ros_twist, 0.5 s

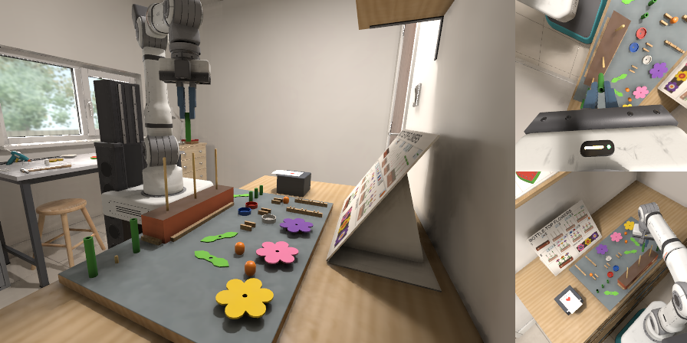R 352 -192 295, 0 -1 -100, 87 48 -1, 11. Camera 748 -665 281, -39 90 -21, 91 40 2

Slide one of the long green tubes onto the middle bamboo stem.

twist: {linear: {x: -0.001, y: 0.010, z: -0.020}, angular: {x: 0.00, y: 0.00, z: 0.00}}
gripper: {position: 0.006}
